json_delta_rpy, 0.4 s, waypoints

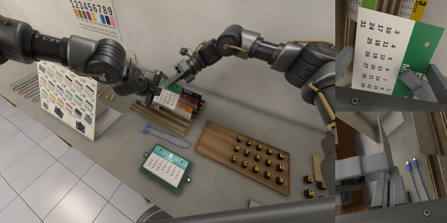R 588 -55 210, -10 80 -59, 57 -44 -69, 1. L 576 -26 193, 57 -45 -69, 55 -42 72, 110. Base. Head -6 50. Camera 127 -9 584, 64 -7 -76, -11 -99 0

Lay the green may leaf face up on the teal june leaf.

{"right": {"grip": 0.18}, "left": {"rotation": {"roll": 0.5, "pitch": 0.4, "yaw": 0.1}, "grip": 0.89}, "base": {"forward": -0.4, "left": 0.0, "turn_left": 0.1}, "head": {"pan": -0.1, "tilt": 0.0}}
